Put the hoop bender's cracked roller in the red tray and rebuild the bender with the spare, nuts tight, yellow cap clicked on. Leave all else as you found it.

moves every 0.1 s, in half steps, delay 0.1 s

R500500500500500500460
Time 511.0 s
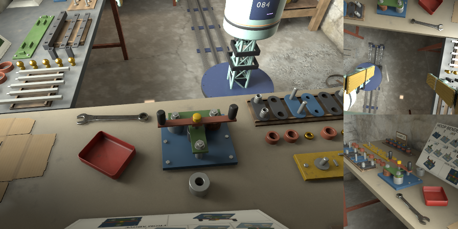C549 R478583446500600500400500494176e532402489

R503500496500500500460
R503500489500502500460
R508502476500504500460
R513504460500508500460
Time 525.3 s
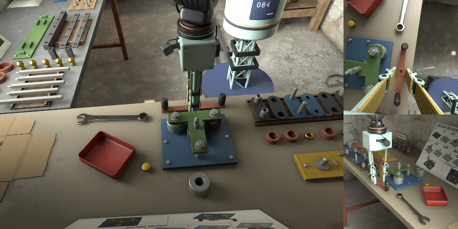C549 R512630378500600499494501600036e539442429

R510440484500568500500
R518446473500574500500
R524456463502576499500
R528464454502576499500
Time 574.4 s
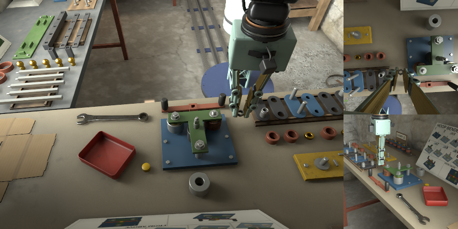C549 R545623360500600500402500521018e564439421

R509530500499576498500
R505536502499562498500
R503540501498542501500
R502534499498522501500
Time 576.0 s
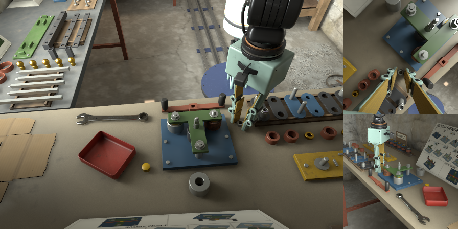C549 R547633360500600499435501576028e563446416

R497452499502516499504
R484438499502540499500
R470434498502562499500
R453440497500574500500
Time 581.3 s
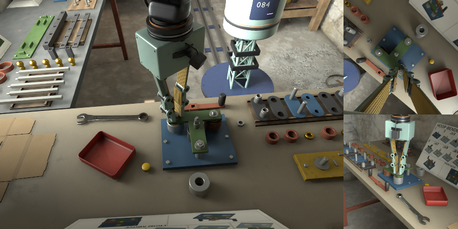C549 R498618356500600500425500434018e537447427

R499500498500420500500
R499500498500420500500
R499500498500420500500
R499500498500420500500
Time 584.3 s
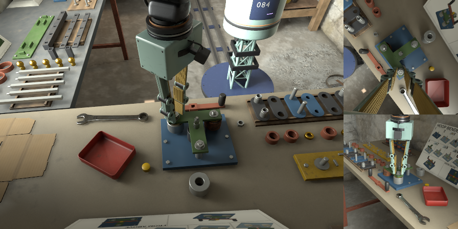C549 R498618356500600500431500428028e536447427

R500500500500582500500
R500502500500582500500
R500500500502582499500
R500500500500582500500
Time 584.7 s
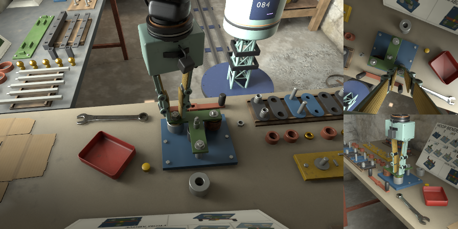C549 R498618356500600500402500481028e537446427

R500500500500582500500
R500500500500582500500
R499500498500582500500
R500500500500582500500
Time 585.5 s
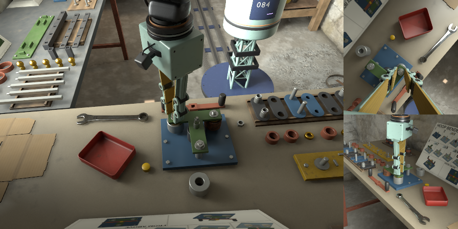C549 R498618356500600500450500586028e537447427

R500500500500582500500
R500500500500580500500
R500500500500580500500
R500500500500582500500
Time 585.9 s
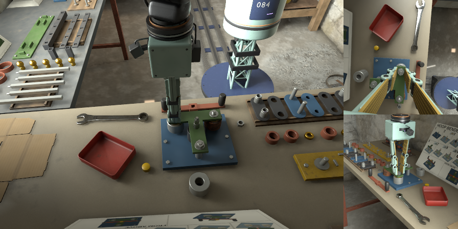C549 R498618356500600500509500600028e537447427

R500500500500582500500
R500500500500582500500
R500500500500582500500
R500500500500582500500
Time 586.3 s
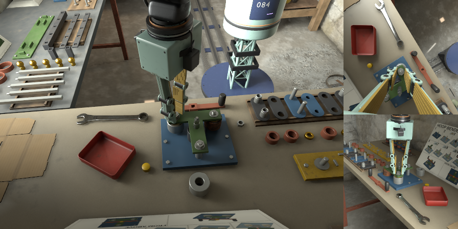C549 R498618356500600500571500571028e537447427

R500500500500572500472
R500500500500542500500
R500500500500516500500
hold
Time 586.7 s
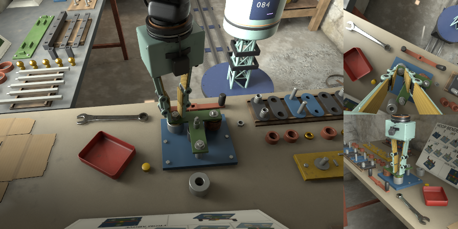C549 R498618356500600500593500536023e537447427

hold
hold
hold
R499500498498464501500
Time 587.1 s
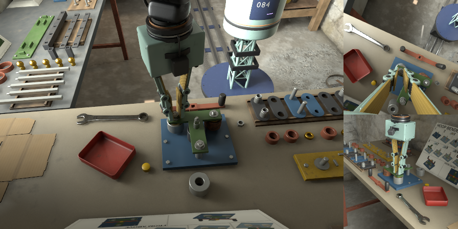C549 R498618356500600501594500534018e537447427

R499498498498430501500
R499498498498418501500
R499498498500418500500
R499498498500416500500
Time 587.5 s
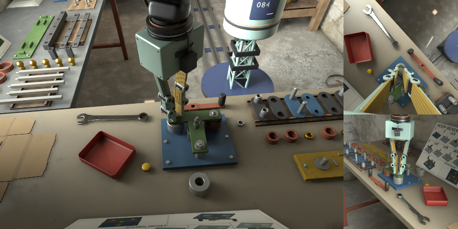C549 R498618356500600500568500573018e537447427

R499498498498416501500
R499498498500416500500
R499498498500416500500
R500498500500416500500
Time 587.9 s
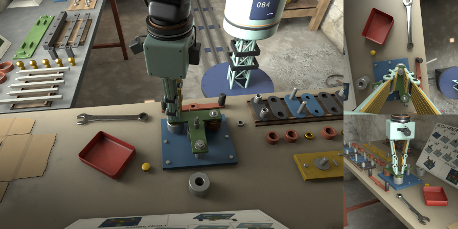C549 R498618356500600500512500599018e537447427

R500498500500418500500
R500498500500418500500
R500498500500418500500
R500500500500418500500
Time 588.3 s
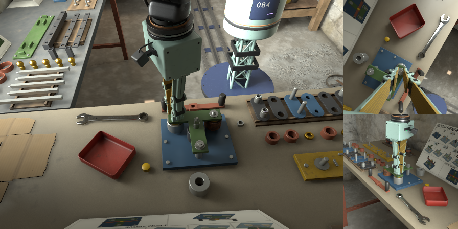C549 R498618356500600500452500588018e537447427

R500500500500418500500
R500500500500418500500
R500500500500418500500
R500500500500418500500
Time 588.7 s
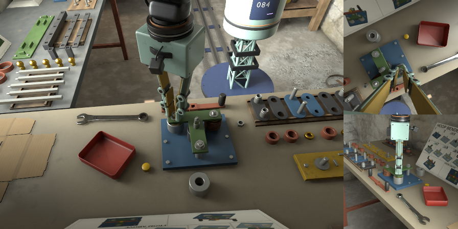C549 R498617356500600500407500537018e537447427

R500500500500418500500
R500500500500418500500
R500500500500418500500
R500500500500418500500
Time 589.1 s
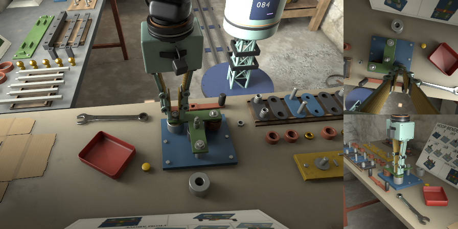C549 R498617356500600500401500484018e537447427

R500500500500418500500
R497500499500418500500
R497500499500418500500
R499500498500418500500
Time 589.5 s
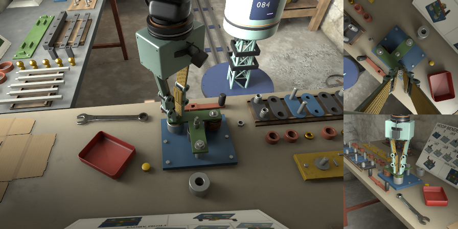C549 R498617356500600500429500429018e537447427

R499500498500418500500
R499500498500418500500
R497500499500420500500
R499500498500418500500
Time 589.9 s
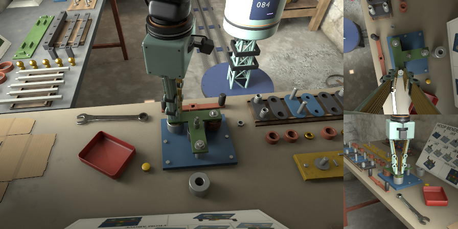C549 R498617356500600500490500400018e537447427

R499500498500418500500
R499500498500418500500
R497500499500418500500
R499500498500418500500
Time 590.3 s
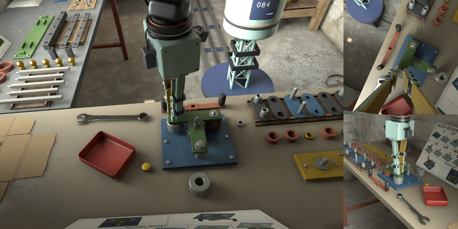C549 R498617356500600500543500410018e537447427

R499500498500428500510
R499500498500456500500
R499500498498484501500
R500500500
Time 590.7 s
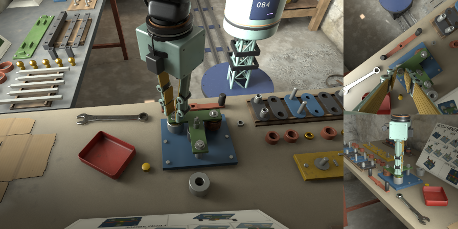C549 R498617356500600500577500436028e537447427

hold
hold
hold
hold
R500500500500534500500
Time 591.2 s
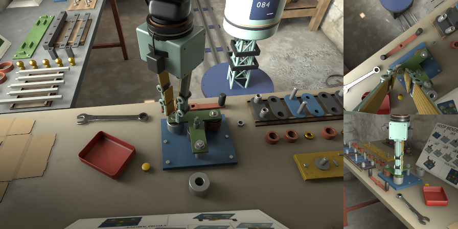C549 R498617356500600500577500436028e537446427

R500500500500568500500
R500500500500582500500
R500500500500582500500
R500500500500582500500
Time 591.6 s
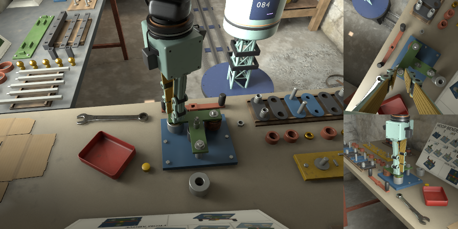C549 R498617356500600500539500408028e537446427

R500500500500582500500
R500500500500582500500
R500500500500582500500
R500500500500582500500
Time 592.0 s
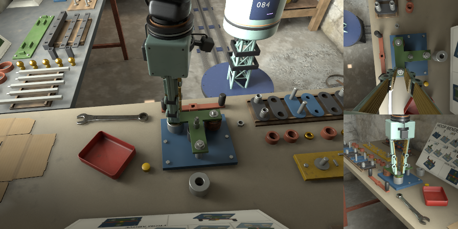C549 R498617356500600500471500404028e537446427

R500500500500582500500
R500500500500582500500
R501500502500582500500
R501500502500580500500
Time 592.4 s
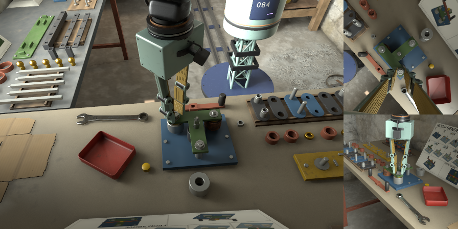C549 R498617356500600500425500433028e537446427

R500500500500582500500
R499500498500582500500
R500500500500582500500
R500500500500582500500
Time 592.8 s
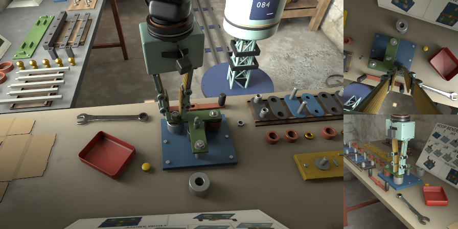C549 R498617356500600500400500496028e537446427

R500500500500582500500
R500500500500582500500
R500500500500582500500
R500500500500580500500
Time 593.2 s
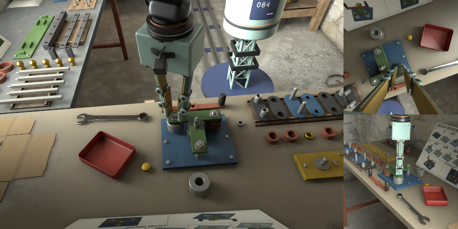C549 R498617356500600500416500555028e537447427

R500500500500582500500
R500500500500582500500
R500500500500582500500
R500500500500582500500
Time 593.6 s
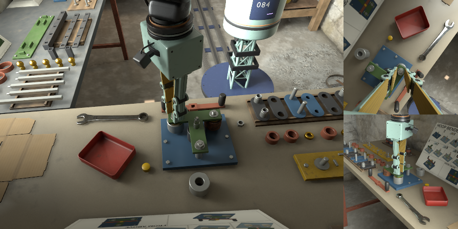C549 R498617356500600500457500590028e537447427

R500500500500582500500
R500500500498582501500
R500500500498580501500
R501498502500580500500
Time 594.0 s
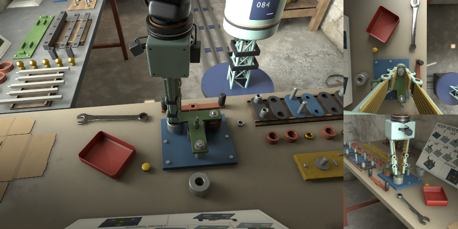C549 R498617356500600500517500599028e537447427

R500500500500582500500
R500500500500582500500
R500500500500582500500
R500500500500582500500
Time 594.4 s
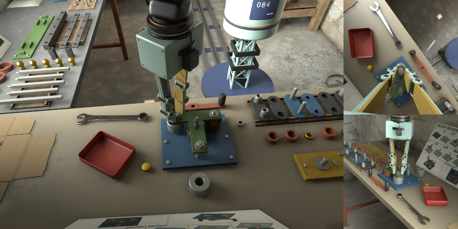C549 R498617356500600500571500571028e537446427

R500500500500572500472
R500500500500542500500
R500500500500516500500
hold
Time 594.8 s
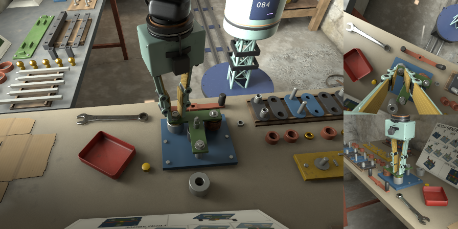C549 R498617356500600500594500534019e537446427

hold
hold
hold
R500500500500466500500
R500500500500432500500
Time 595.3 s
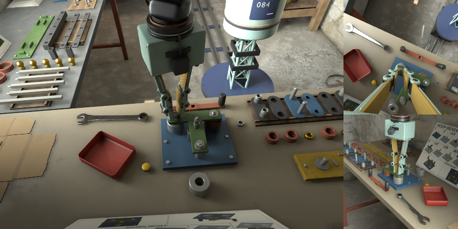C549 R498617356500600500594500534018e537446427

R500500500500418500500
R500500500500418500500
R500500500500418500500
R500500500500418500500
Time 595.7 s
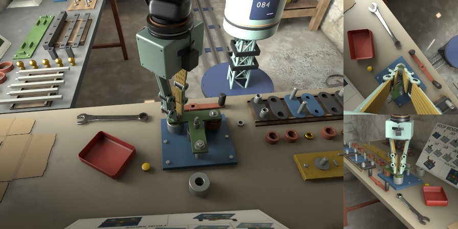C549 R498617356500600500561500579018e537446427

R500500500500418500500
R500500500500418500500
R500500500502418499500
R500500500502418499500
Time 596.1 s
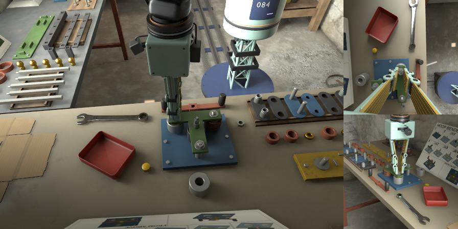C549 R498617356500600500504500600018e537446427

R500500500500418500500
R500500500498418501500
R500500500500418500500
R500500500500418500500
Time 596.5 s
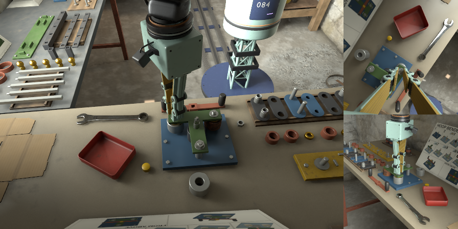C549 R498617356500600500445500584018e537446427

R500500500500420500500
R500500500500418500500
R500500500500418500500
R500500500500418500500
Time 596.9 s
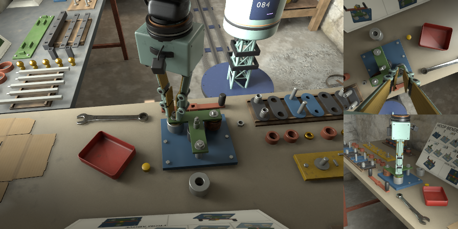C549 R498617356500600500407500537018e537446427

R500500500500418500500
R500500500500418500500
R500500500500420500500
R500500500498420501500
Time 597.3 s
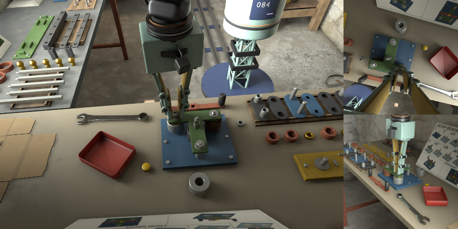C549 R498617356500600500403500476018e537446427

R500500500500418500500
R500500500500418500500
R500500500500418500500
R498500501500418500500
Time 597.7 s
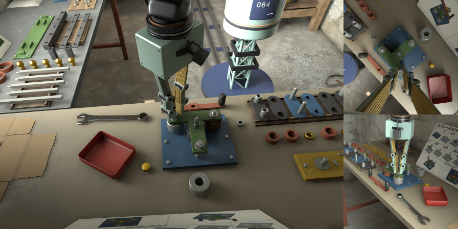C549 R498617356500600500434500424018e537446427

R500500500500418500500
R500500500500418500500
R500500500500418500500
R500500500500420500500
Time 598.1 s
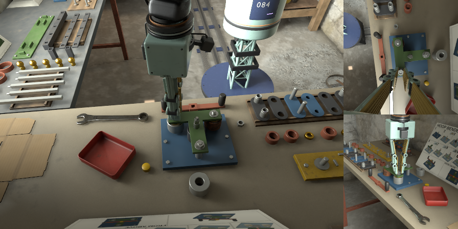C549 R498617356500600500491500400018e537446427

R500500500500418500500
R500500500500418500500
R498500501500418500500
R500500500500428500510
